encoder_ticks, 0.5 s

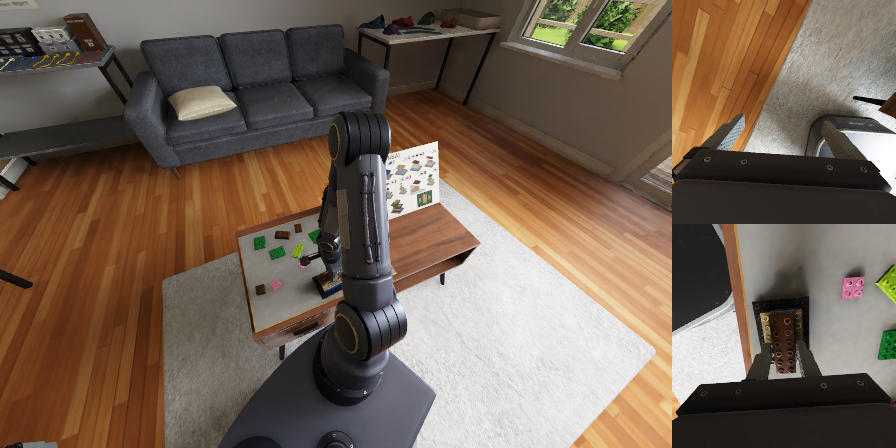R joints 19 32 -16 131 -55 11 -47, 288 -334 503, 0 0 -100, 94 -35 0, 34. L joints 27 29 -5 97 -21 46 -17, 421 437 597, 0 0 -100, 0 -100 0, 110. Torso joints 227. Base. Head -49 50. Camera 23 -57 1244, 42 -48 -77, -75 -66 0
2265,2417,1872,3543,1420,2169,1511,34,2353,2377,1996,3150,1809,2570,1855,110,227,0,0,2048,1496,2620

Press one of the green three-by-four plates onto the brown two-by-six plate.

2230,2409,1959,3440,1593,2311,1624,70,2353,2377,1996,3150,1809,2570,1855,110,227,0,0,2048,1496,2620
